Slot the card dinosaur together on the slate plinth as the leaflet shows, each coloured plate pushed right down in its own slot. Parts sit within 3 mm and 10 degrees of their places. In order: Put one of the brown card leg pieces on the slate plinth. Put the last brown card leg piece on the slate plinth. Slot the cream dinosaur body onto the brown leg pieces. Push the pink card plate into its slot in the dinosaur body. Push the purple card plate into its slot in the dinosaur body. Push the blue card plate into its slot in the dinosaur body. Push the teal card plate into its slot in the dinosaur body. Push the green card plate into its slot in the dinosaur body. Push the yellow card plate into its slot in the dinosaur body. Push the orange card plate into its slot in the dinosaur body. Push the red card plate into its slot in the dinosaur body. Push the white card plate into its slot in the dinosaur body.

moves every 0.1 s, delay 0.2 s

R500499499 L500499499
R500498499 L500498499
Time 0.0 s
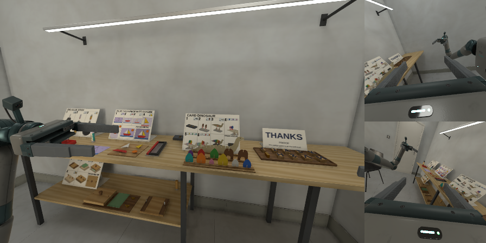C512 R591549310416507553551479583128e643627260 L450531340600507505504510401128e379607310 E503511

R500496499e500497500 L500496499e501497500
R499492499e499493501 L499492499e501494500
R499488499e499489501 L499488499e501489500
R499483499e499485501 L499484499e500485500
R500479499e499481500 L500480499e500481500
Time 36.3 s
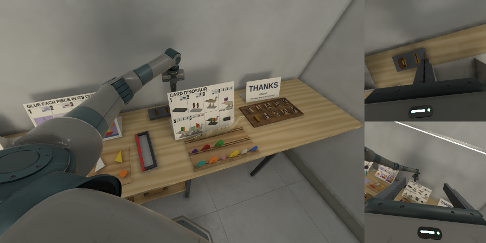C550 R617533267446507584581479554128e645611200 L482655439496598517598500521002e433589359 E527549

L482534494
L490524497500499500500
L496513498
hold
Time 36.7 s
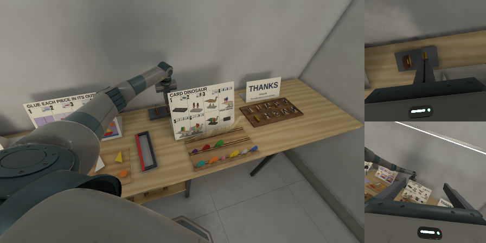C550 R618533267446507584581479554128e645611200 L471670437495599516595500530002e427596355 E527549

hold
hold
hold
hold
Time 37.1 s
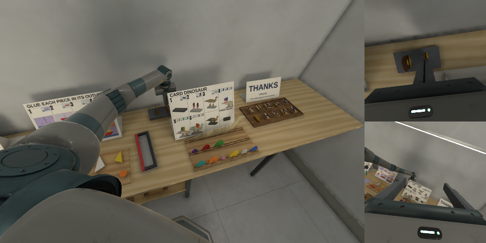C550 R618533267446507584581479554128e645611200 L470674436495599516595500530002e427597354 E527549

hold
L500499499
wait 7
L500499499
L501500499501500499500
L501501499
L500502499
L500503499
L500504499
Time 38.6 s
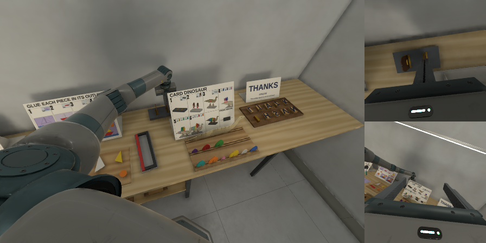C550 R618533267446507584581479554128e645611200 L471674436495598517595500530002e427598354 E527549

L500506499
L499507499
L499507499
L500507499
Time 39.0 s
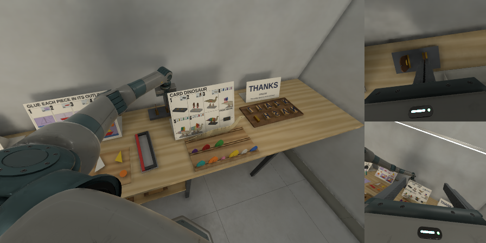C550 R618533267446507584581479554128e645611200 L471675436495598517595499530002e427598354 E527549

L500504499
L500502499
hold
hold
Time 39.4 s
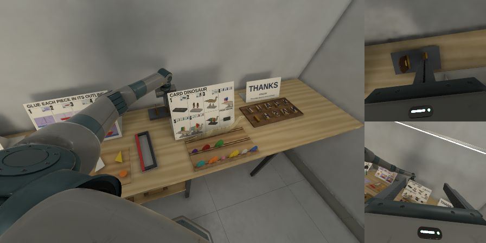C550 R618533267446507584581479554128e645611200 L471678436495598517595499530002e428599354 E527549

hold
L500500499500500500514
L500500499500500500507
L499497499
L499485499
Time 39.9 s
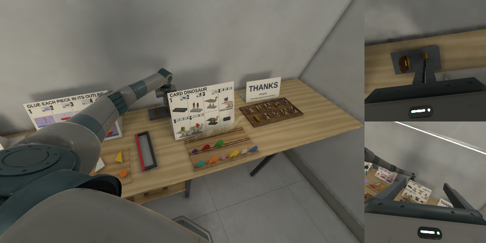C550 R618533267446507584581479554128e645612200 L471678437495598517595499530017e428599354 E527549

L499470499
L499452499
L499438500
L499430500
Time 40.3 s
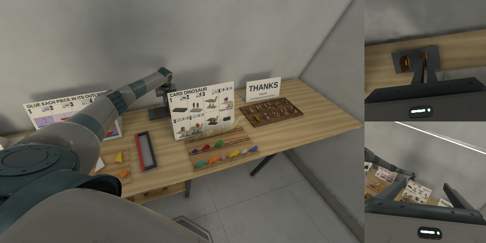C550 R618533267446507584581479554128e644611200 L471675436495598517595500530009e427598354 E527549

L499427499
L499425499
L499425498
L501426494e501473509
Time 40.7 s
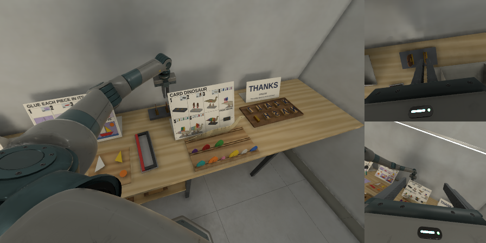C550 R618533267446507584581479554128e645611200 L471654437495598518595499530009e423590357 E527549

L504430487500501500505
L509441478501507499500
L514454470503513498500
L518470462504519497500
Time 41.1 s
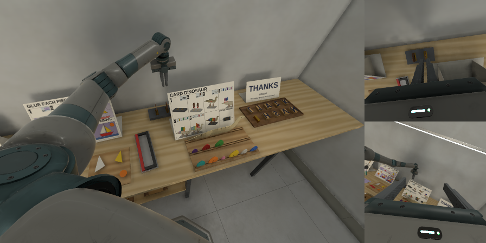C550 R618533267446507584581479554128e645612200 L472631435495598518595499530014e421581359 E527549

L523483455505523497500
L530497451506524497500
L537507449506524497500
L544515453505524497500
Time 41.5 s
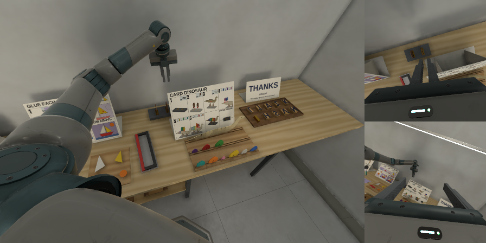C550 R618533267446507584581479554128e645612200 L477618425501597523599496513014e414579358 E527549

L546520459505524496500
L545522467505524496500
L542522473505524496504
L540522477506524496500
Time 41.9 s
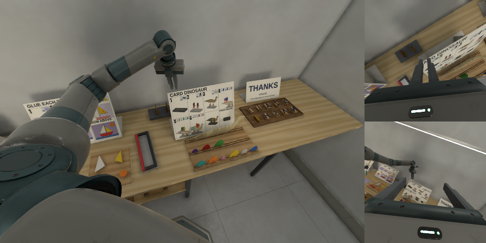C550 R618533267446507584581479554128e645612200 L490621410510595528599493486014e411584355 E527549

L541522479506524496497
L543525479506525496500
L546527480506525496500
L549529480506525496500
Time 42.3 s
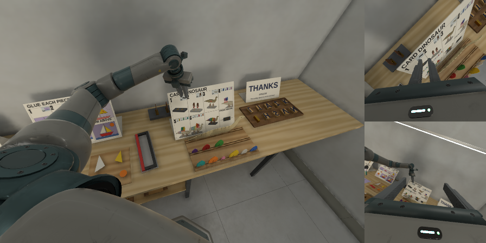C550 R618533267446507584581479554128e645611200 L504629403522593530591491460015e412590354 E527549

L550531480506524496500
L551531481507524496500
L551532480507524496505
L552532480507524496500
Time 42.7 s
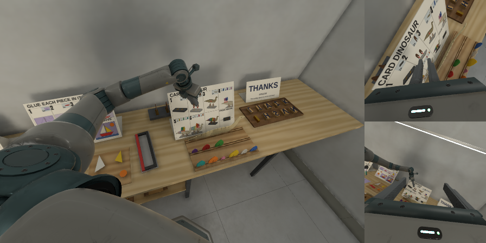C550 R618533267446507584581479554128e645611200 L519638397533590528577492436015e417596353 E527549

L551532480506524496497
L545529482506524496500
L540525484507524496500
L534523486506522496500
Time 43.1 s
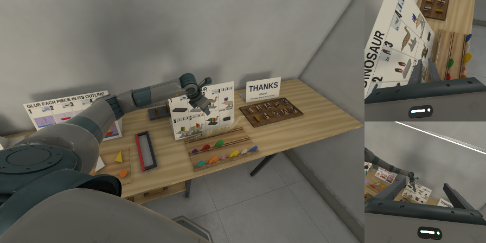C550 R618533267446507584581479554128e644611200 L536649391543587524557495418017e425603352 E527549

L531524487505519497505
L528527488503512498500
L523528490
L515525493501502499500
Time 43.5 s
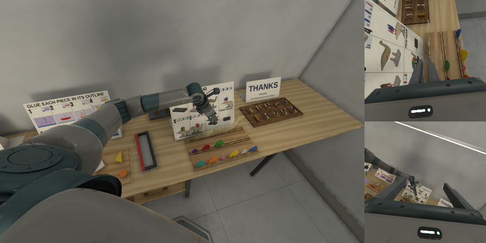C550 R618533267446507584581479554128e644611200 L548657386552584518534499406023e432607351 E527549

L507519497
L502512499
L499507500
hold
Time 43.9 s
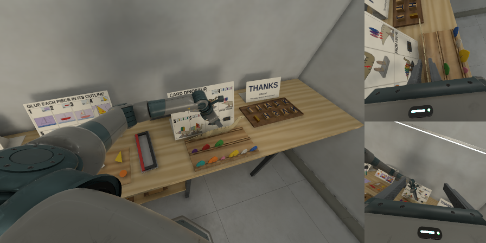C550 R618533267446507584581479554128e644611200 L555666384553583516529500404022e437611349 E527549

L499501499
hold
hold
hold
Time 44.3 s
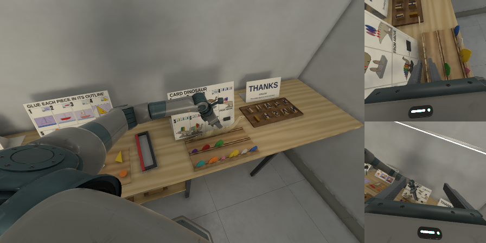C550 R618533267446507584581479554128e644611200 L555668384554583516529500404022e437612348 E527549

L499511500
L500523500
L500534500
L500536500
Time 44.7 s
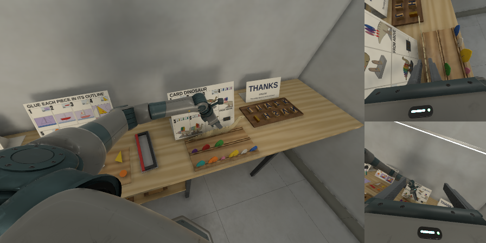C550 R618533267446507584581479554128e644612200 L555670384554583516529500404022e437612348 E527549

L499531500
L498523500
L498512500
hold
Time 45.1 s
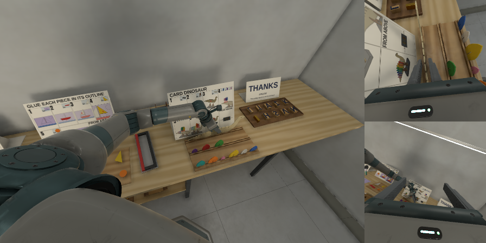C550 R618533267446507584581479554128e644612200 L555681384554583516529500404022e439617345 E527549

hold
hold
L499499499500500500478
hold
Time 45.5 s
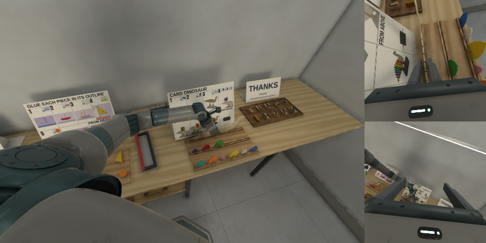C550 R618533267446507584581479554128e644611200 L555683384554583516529500404022e439618344 E527549

hold
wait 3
L498486500
L496471500
L487454503
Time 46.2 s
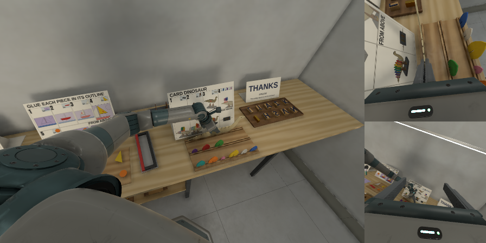C550 R618533267446507584581479554128e644612200 L555683384554583516529500404002e439618344 E527549

L476445506
L464443509
L455445512
L449448513e455467510
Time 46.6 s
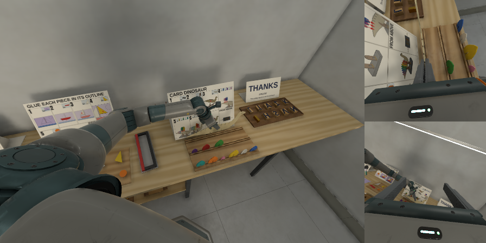C550 R617533267446507584581479554128e644612200 L552672385554583517529500404002e435613347 E527549

L447449514e454466507
L446450514e454465505
L446450514
L446451514
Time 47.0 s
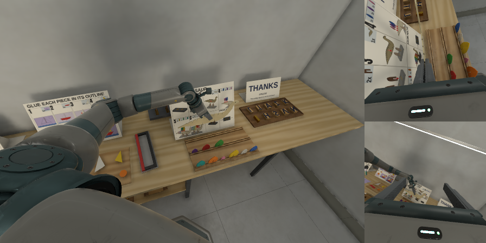C550 R618533267446507584581479554128e644612200 L538655389554583517529500404002e421604350 E527549

L446451514
L446451514
L446451514
L446451515
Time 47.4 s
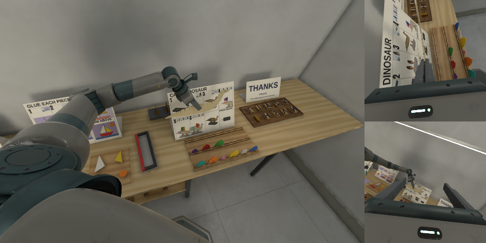C550 R618533267446507584581479554128e645611200 L521639394554583517529500404002e406593350 E527549

L446452516500499500500
L445454518
L445456522
L445459526
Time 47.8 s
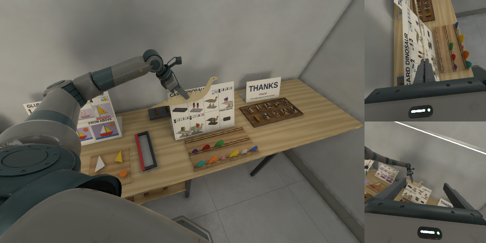C550 R618533267446507584581479554128e645611200 L504624398554583516529500404002e394582347 E527549

L446463531
L448469538
L450476544
L454487551
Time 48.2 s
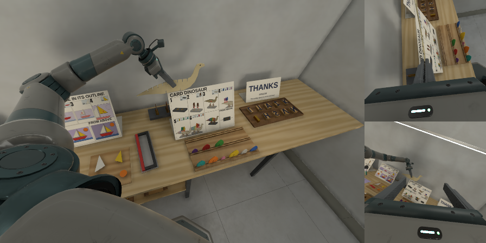C550 R618533267446507584581479554128e645611200 L486610406554583517530500405002e385574343 E527549

L458501554
L465520551
L471538543
L480554529
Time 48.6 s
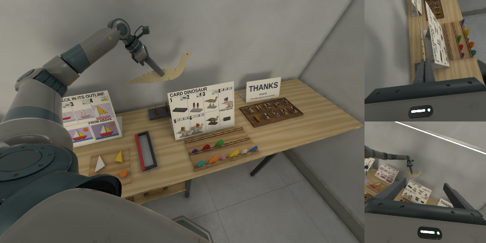C550 R618533267446507584581479554128e645611200 L471605422554583516529499404002e386571345 E527549

L488565516
L495570507
L498573502
L500573500
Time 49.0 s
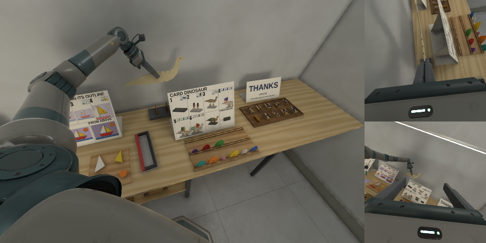C550 R618533267446507584581479554128e645611200 L463619433554583516529499404002e390576346 E527549

L500571499
L500563498
L500552498
L499537498
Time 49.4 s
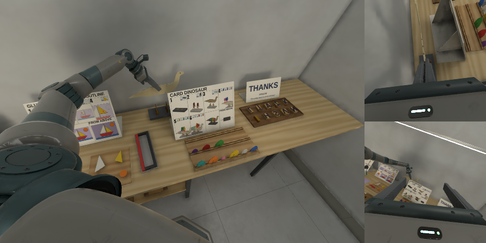C550 R618533267446507584581479554128e645611200 L463643434554583516530500404002e393585345 E527549

L499525498
hold
L499505499
hold
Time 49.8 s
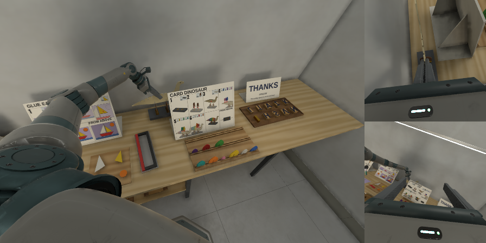C550 R618533267446507584581479554128e645611200 L463658434554583517530500405002e395591344 E527549

hold
hold
hold
hold
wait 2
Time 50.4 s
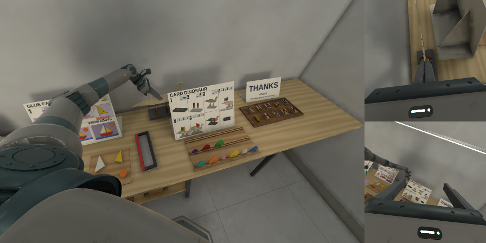C550 R618533267446507584581479554128e645611200 L463659434553583517530500405002e396592344 E527549

L500499499
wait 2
L501499499
L502499499500499500500
L502500499
L502501499
L501502499
L500502499
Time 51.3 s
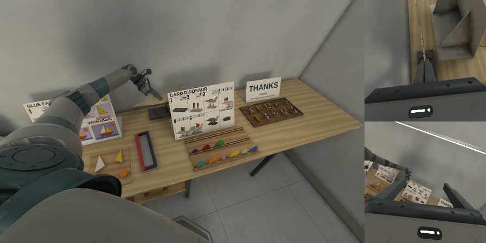C550 R618533267446507584581479554128e645611200 L464659434553583517531500405002e396592344 E527549

L499502499
L499503499
L500506499
L500510499
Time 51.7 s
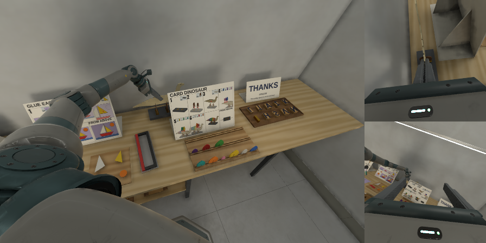C550 R618533267446507584581479554128e645611200 L464661434553583517531500405002e396592344 E527549

L500515499
L499518499
L499517499
L500514499
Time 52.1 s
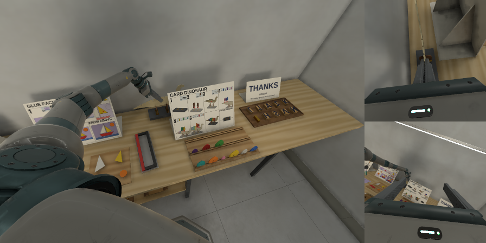C550 R618533267446507584581479554128e645611200 L464664434553583517531500405002e397594344 E527549

hold
hold
hold
hold
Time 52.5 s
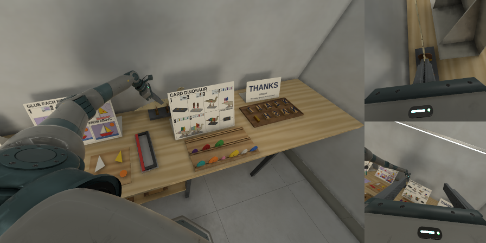C550 R618533267446507584581479554128e645611200 L464669434553583517531500405002e399596344 E527549

hold
L499500499500500500514
L499500499500500500508
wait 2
L500500499
hold
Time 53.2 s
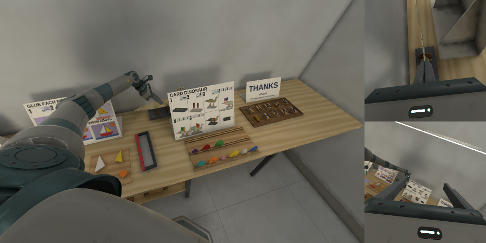C550 R618533267446507584581479554128e645611200 L464669434553583517531500405003e399596344 E527549

L500496499
L500484499
L500471496
L500460483
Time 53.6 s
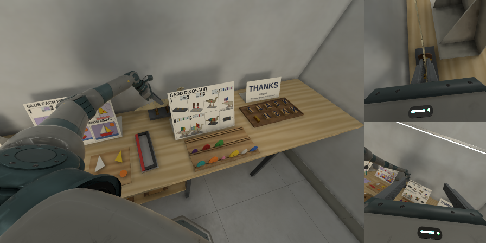C550 R618533267446507584581479554128e645611200 L464669434553583517531500405010e399596344 E527549

L501458467500500500504
L501467448
L502479434
L503490426499501500500
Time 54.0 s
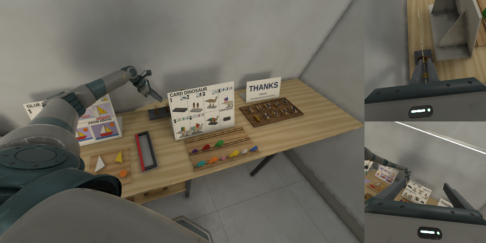C550 R618533267446507584581479554128e645611200 L464658429553583518531501405014e392591342 E527549

L506496424
L512499424499501500500
L519501426499501500500
L529502429
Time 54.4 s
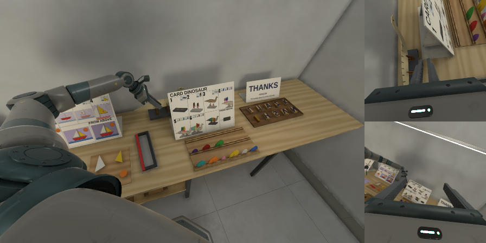C550 R618533267446507584581479554128e645611200 L465654407552583518531501405014e377584332 E527549

L537502434498501500500e497500497
L546502440
L552502446499501501500
L557503451499501501500
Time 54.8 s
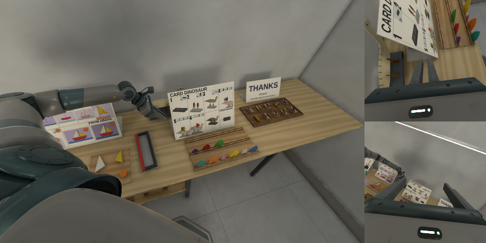C550 R618533267446507584581479554128e645611200 L475655385552584517531501405014e370580327 E527549

L561503456499501501504
L564503461
L565503464500500501497
L566503465500500501500
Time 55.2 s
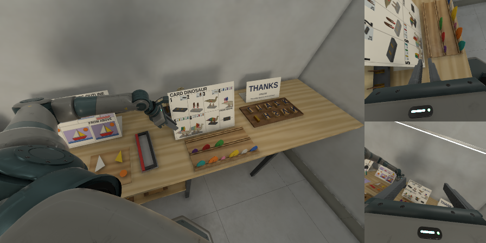C550 R618533267446507584581479554128e645611200 L493656370551585516530500405018e377589331 E527549

L567503466e563542518
L567503467
L567503467500501501500
L566503467
